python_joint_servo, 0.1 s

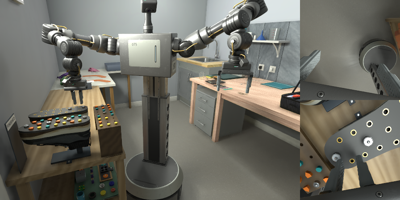R joints 108 37 -114 115 -72 7 142, 479 -264 219, 1 0 -100, 41 -91 0, 24. L joints -12 122 5 120 -66 23 130, 367 516 328, 0 0 -100, 0 -100 0, 110. Torso joints 802. Base. Camera 1236 421 569, -89 -31 -34, -33 95 -1
right.servo_j([1.879, 0.653, -1.993, 2.013, -1.256, 0.117, 2.478])
right.gripper.move(0.024)
left.servo_j([-0.206, 2.134, 0.092, 2.093, -1.157, 0.401, 2.264])
left.gripper.move(0.110)
torso.move(0.802)
base.move(0.000, 0.000, 0.000)

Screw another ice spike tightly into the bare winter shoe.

right.servo_j([1.898, 0.620, -2.007, 2.151, -1.221, 0.089, 2.150])
right.gripper.move(0.025)
left.servo_j([-0.207, 2.134, 0.093, 2.092, -1.156, 0.401, 2.264])
